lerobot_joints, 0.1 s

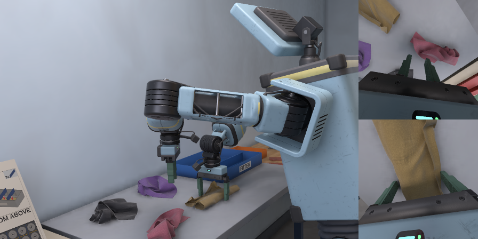R joints 95 10 -109 87 -97 69 -11, 432 -3 15, 0 0 -100, 100 1 0, 110. L joints 121 50 -117 112 -84 73 -93, 432 250 153, 1 -1 -100, -47 88 -1, 34. Torso joints 496. Base. Camera -379 1241 534, 61 -78 -14, -79 -61 -5
{"right_j1.pos": 95.1, "right_j2.pos": 9.7, "right_j3.pos": -108.9, "right_j4.pos": 86.9, "right_j5.pos": -96.7, "right_j6.pos": 69.5, "right_j7.pos": -10.9, "right_grip.pos": 100, "left_j1.pos": 120.6, "left_j2.pos": 49.6, "left_j3.pos": -117.2, "left_j4.pos": 111.9, "left_j5.pos": -84.2, "left_j6.pos": 72.7, "left_j7.pos": -93.2, "left_grip.pos": 31, "t1.pos": 495.6, "forward.pos": 0.0, "left.pos": 0.0, "turn_left.pos": 0.0}

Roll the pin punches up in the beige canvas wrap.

{"right_j1.pos": 96.4, "right_j2.pos": 10.3, "right_j3.pos": -108.2, "right_j4.pos": 88.4, "right_j5.pos": -96.0, "right_j6.pos": 70.5, "right_j7.pos": -10.4, "right_grip.pos": 100, "left_j1.pos": 120.6, "left_j2.pos": 49.6, "left_j3.pos": -117.3, "left_j4.pos": 111.9, "left_j5.pos": -84.2, "left_j6.pos": 72.7, "left_j7.pos": -93.1, "left_grip.pos": 31, "t1.pos": 495.6, "forward.pos": -0.2, "left.pos": -0.1, "turn_left.pos": 0.0}
